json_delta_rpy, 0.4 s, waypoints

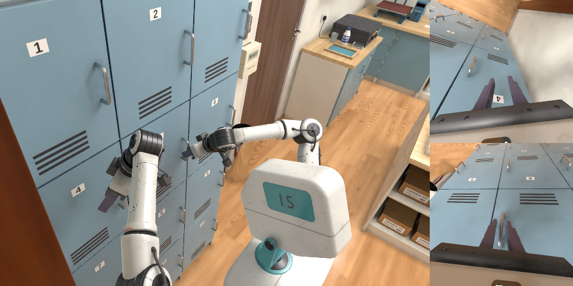R 558 -219 1143, 66 -13 -74, 19 98 0, 26. L 503 193 1272, 41 24 -88, -50 87 0, 38. Camera -24 501 1976, 42 -65 -64, -79 -60 9

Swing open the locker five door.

{"right": {"position": {"x": 5.9, "y": -0.3, "z": -1.3}, "rotation": {"roll": 0.0, "pitch": -0.2, "yaw": 0.0}, "grip": 0.00}, "left": {"position": {"x": -0.1, "y": 0.0, "z": -0.2}}}
